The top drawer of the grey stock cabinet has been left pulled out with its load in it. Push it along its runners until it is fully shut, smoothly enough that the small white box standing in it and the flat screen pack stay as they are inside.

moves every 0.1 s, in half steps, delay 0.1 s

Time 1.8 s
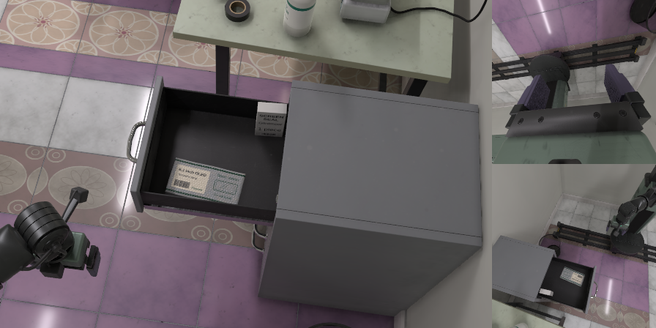C564 R424788335500600500599500488094e405739318

hold
R502500501498500499500
R508500507494500493500
R518498520488502482500
R530494534480504470500
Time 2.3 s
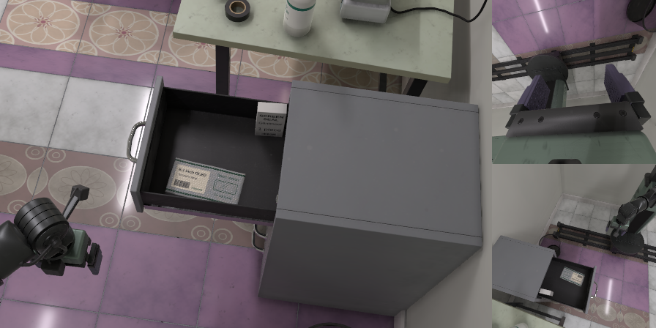C564 R426788336504600497599495487094e405739320

R538484550473504459500
R542472571473504448500
R541456590475502438500
R535438611479498429500
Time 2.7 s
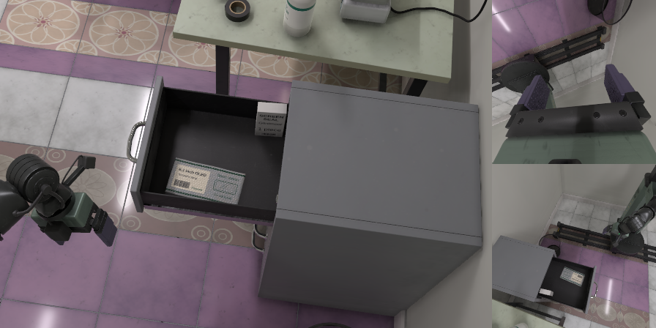C564 R434783349537590478591460488094e401739337

R520422627487494426500
R500412638494488424500
R482408640499484428500
R470412628504484437500
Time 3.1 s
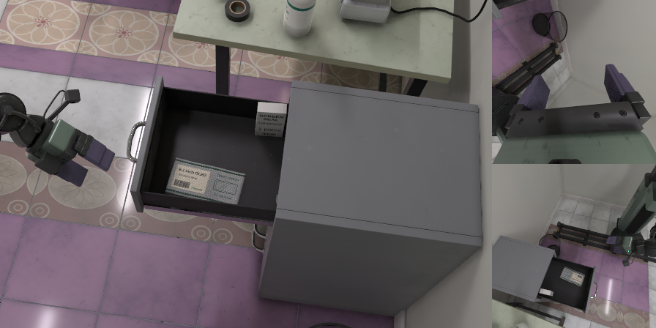C564 R436767377579555475557418497094e388739364

R463426608506484448500
R465442581504486463500
R479464547503490477500
R492484519
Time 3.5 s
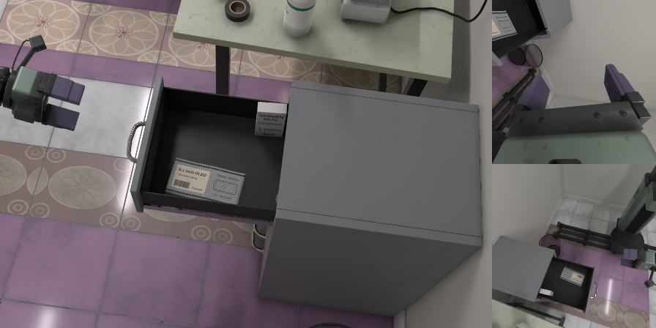C564 R429753398595527486527404498094e375739381

R498494504502498496500
hold
hold
hold
R500504500
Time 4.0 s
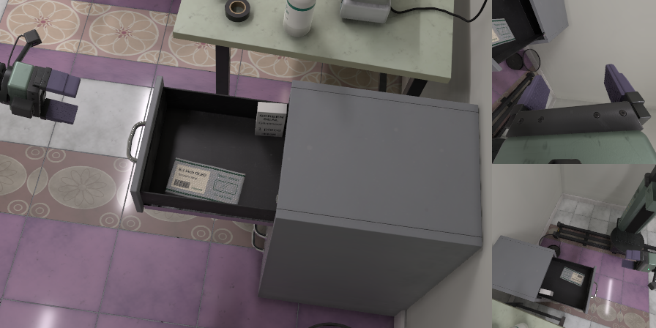C564 R428751400596524487524403498094e373739382

R500510500
R500518500e500516500
R500524500e500524500
R500530500e500530500
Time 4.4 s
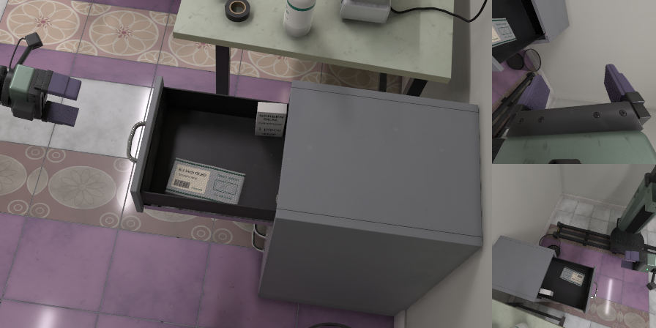C564 R428754400596524487524403498094e373742382

R500538500e500536500
R500544500e500542500
R500550500e500544500
R500556500e502542501
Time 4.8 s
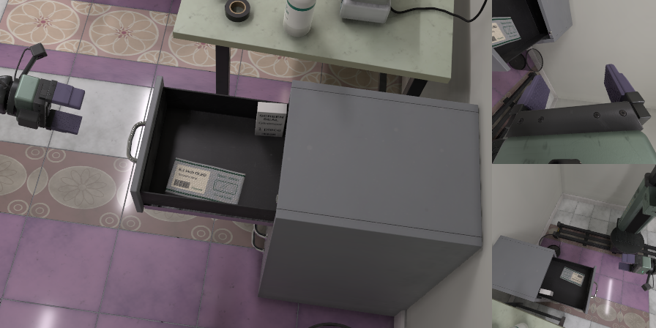C564 R428763400596524487524403498094e373750382

R500554500e502542501
R500550500e500542500
R500550500e500542500
R500548500e500542500
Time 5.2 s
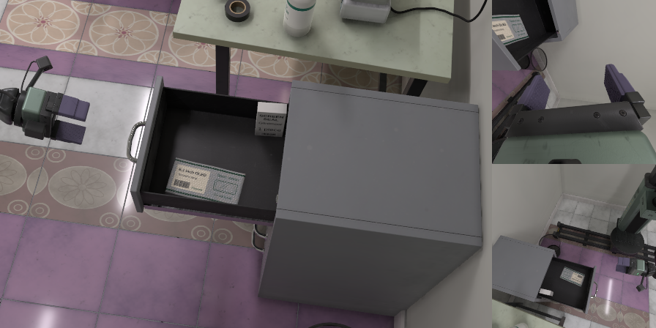C564 R428774400596526487526403497094e373760382

R500550500e500542500
R500550500e500542500
R500550500e500542500
R500550500e500542500
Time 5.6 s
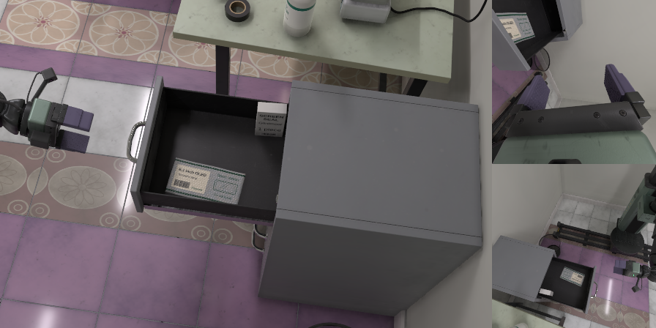C564 R428784400596526487526403497094e373770382

R500550500e500542500
R500548500e500542500
R500548500e500542500
R500548500e500542500
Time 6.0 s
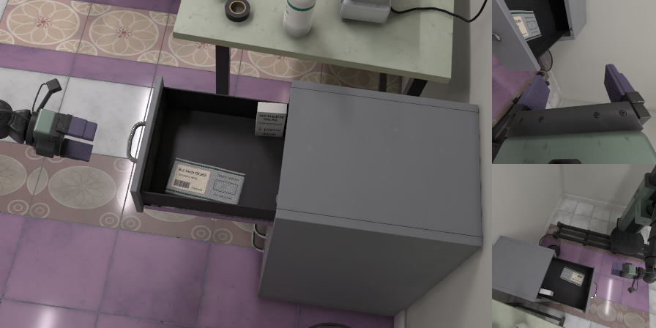C564 R428794400596526487526403497094e373780382

R500550500e500542500
R500550500e500542500
R500550500e500542500
R500550500e500542500
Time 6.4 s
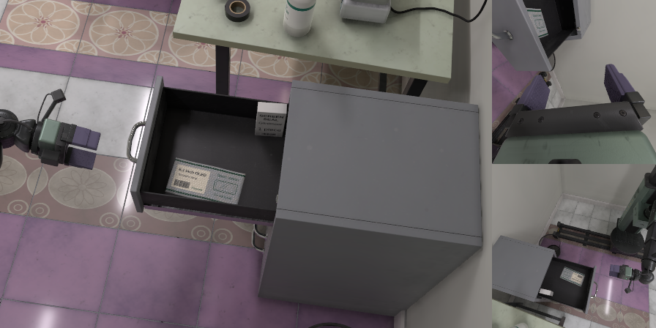C564 R428804400596526487526403497094e373790382

R500548500e500542500
R500550500e500542500
R500550500e500542500
R500550500e500542500
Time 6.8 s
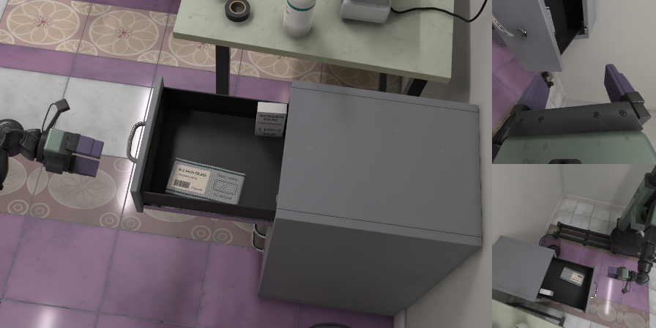C564 R428814400596526487526403497094e373800382

R500548500e500542500
R500548500e500542500
R500548500e500542500
R500550500e500542500
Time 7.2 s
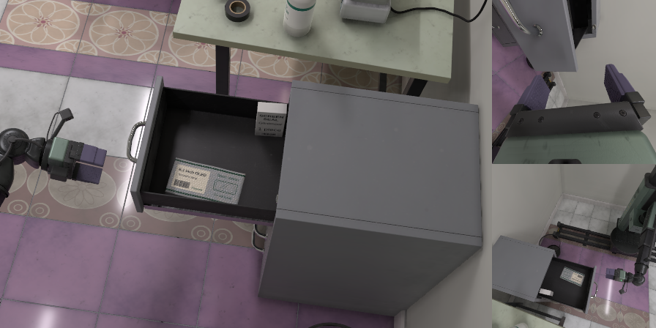C564 R428824400596526487526403497094e373810382

R500550500e500542500
R500548500e500542500
R500542500e499542502
R498536499e497542501
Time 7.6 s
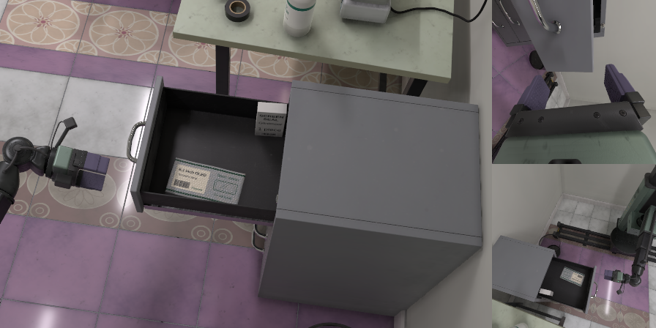C564 R428833400596525487525403497094e373820382

R498528499e497530501
R500518500
R502508501
hold
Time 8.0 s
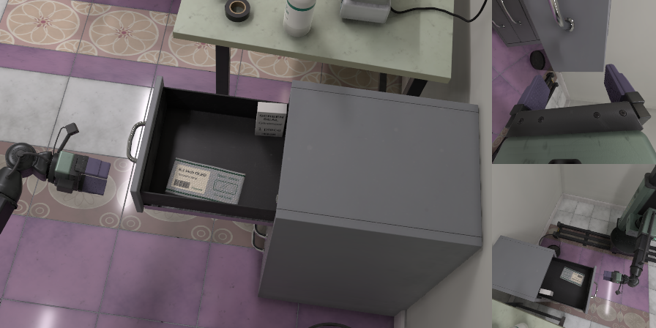C564 R428839399596524487524403498094e373827382

hold
hold
R509502499500500500460
R520502497500500500460
R530500495500500500460
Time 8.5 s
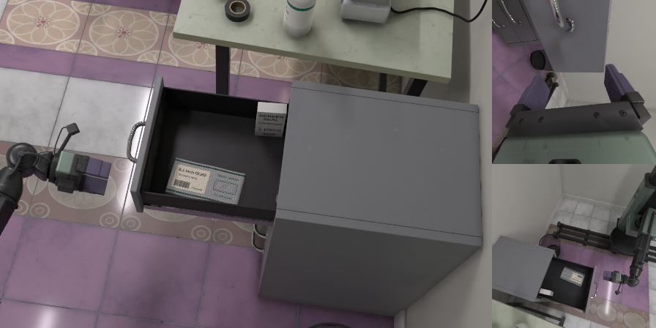C564 R429839399596524487524403498094e374827382

R536500495
R538500496
R536500495500500500460
R532500496500500500460
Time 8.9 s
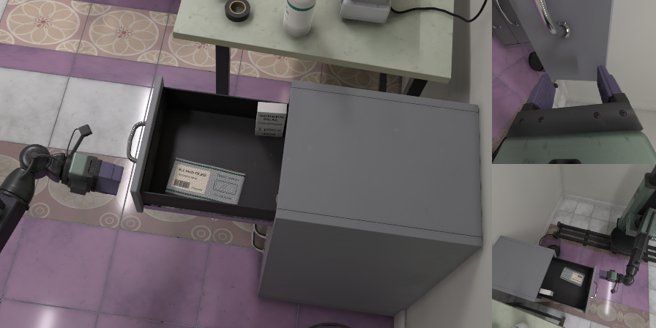C564 R437839399596525487525403498065e381827382

R528500496500500500460
R520500497500500500464
R519500497
R519500497
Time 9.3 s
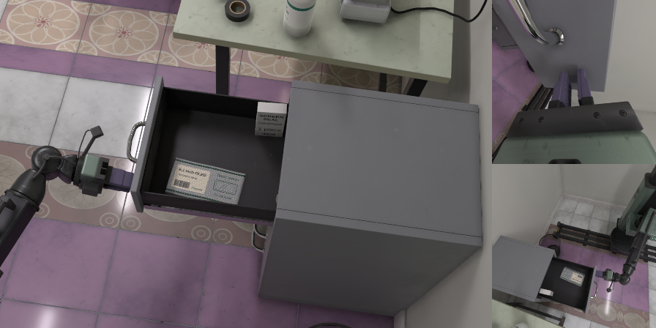C564 R443839398596525487525403498007e386827381

R519500497
R528500496
R539500494
R553500491
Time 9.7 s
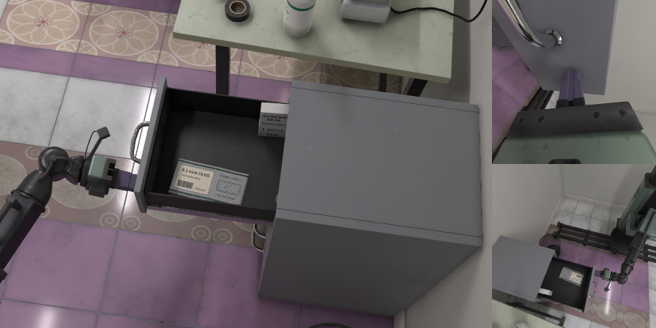C564 R447839397596525487525403497000e390827381

R567500490
R575500490
R580500489
R580500489
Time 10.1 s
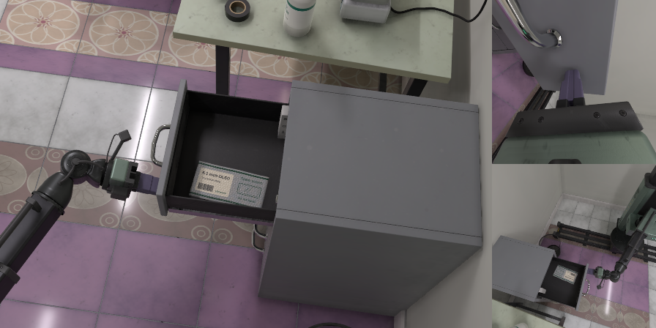C564 R461839395596525487525403498000e402827380

R578500488
R577500490
R577500490
R577500490
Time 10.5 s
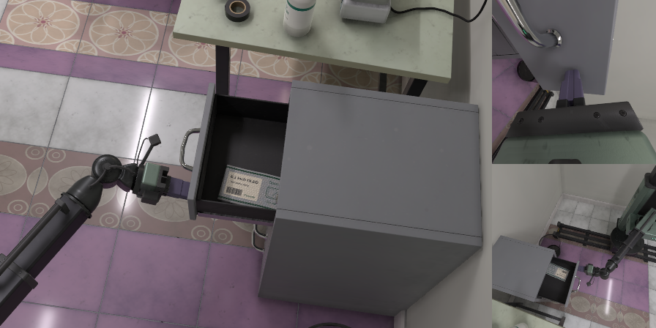C564 R479839393596525487525403498000e417827379

R577500490
R577500490
R578500488
R578500488
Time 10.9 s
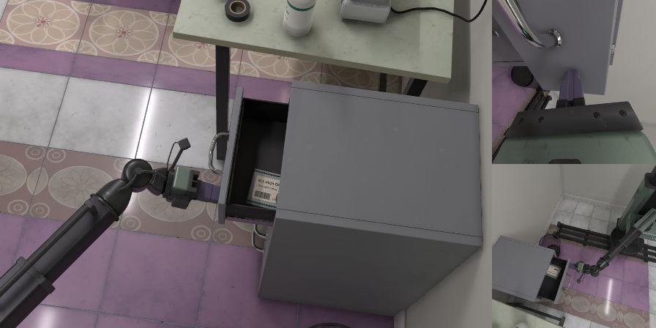C564 R496839390596525487525403497000e433827378

R581500487
R574500489
R567500490
R553500491
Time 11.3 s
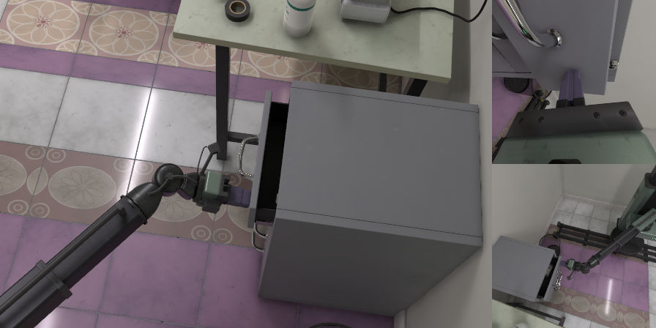C564 R513839388596525487525403498000e449827377

R542500493
R528500496
R518500499
R509500499
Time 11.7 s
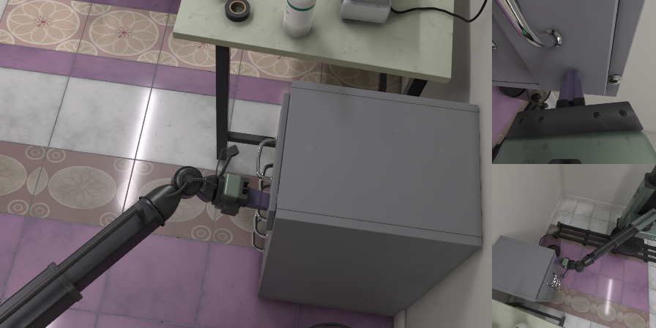C564 R523839387596525487525403498000e458827376

hold
hold
hold
R504500500
R509500499
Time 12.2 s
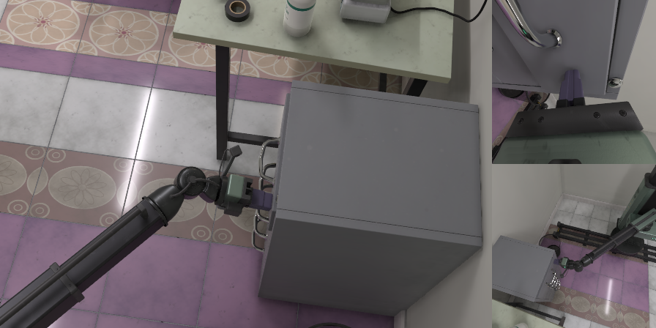C564 R524839387596525487525403498000e459827376

R513500499
R513500499
R511500500
R511500500
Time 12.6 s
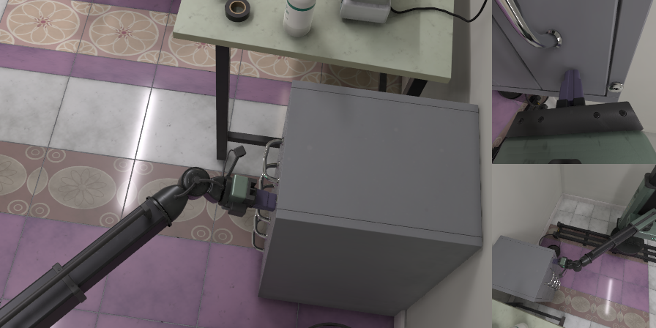C564 R526839386596525487525403497000e461827376

R515500500
R500500500
hold
hold
hold
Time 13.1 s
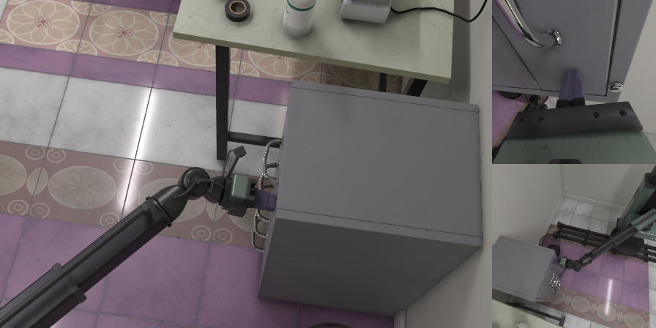C564 R526839386596525487525403497000e461827376

R502500501
hold
R497498503
R486498503
R465500505500500500540
R440500510500500500540
R419500513500500500540
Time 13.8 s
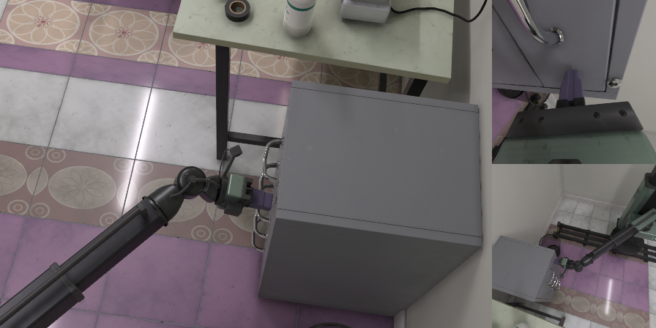C564 R523839387596524487524403498000e458827376

R404500513500500500540
R406500514500500500540
R425500510500500500540
R445500508500500500540
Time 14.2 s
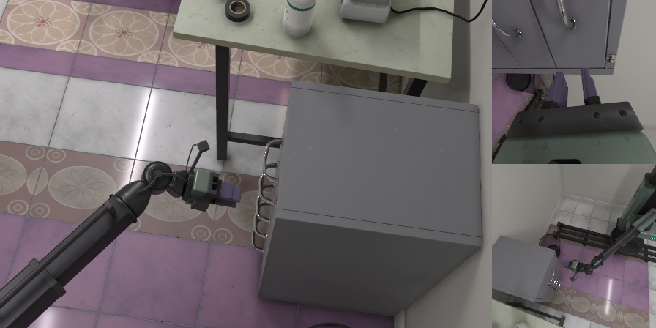C564 R503839390596524487524403498034e439827378

R461500506500500500540
R478500502500500500532
hold
R497500501
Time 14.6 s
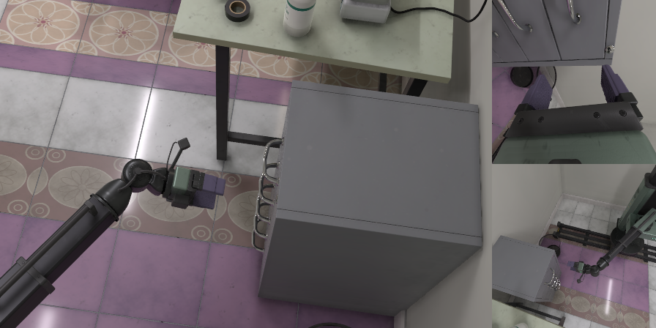C564 R493839391596524487524403498091e431827378

hold
hold
hold
hold
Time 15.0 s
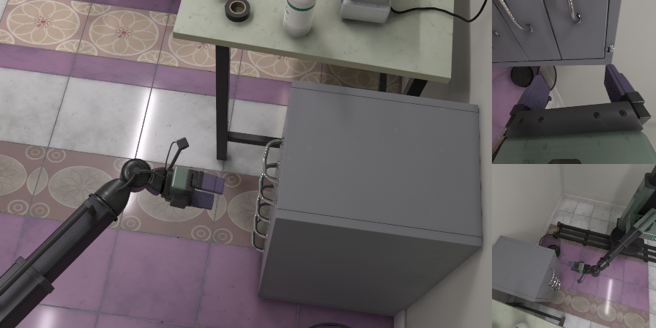C564 R493839391596524487524403498094e430827378

hold
hold
hold
hold
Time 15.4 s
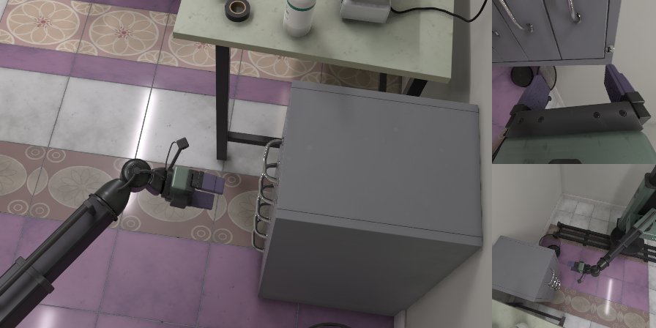C564 R493839391596524487524403498094e430827378

hold
hold
hold
hold
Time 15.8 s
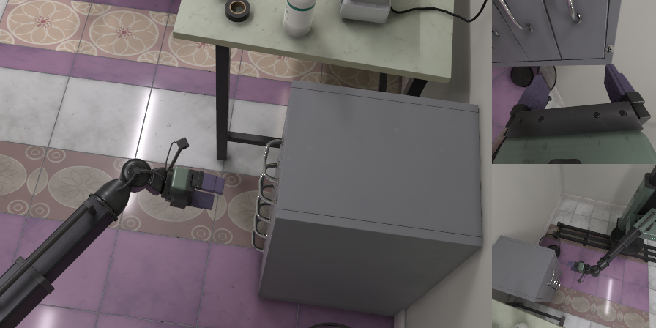C564 R493839391596524487524403498094e430827378

done
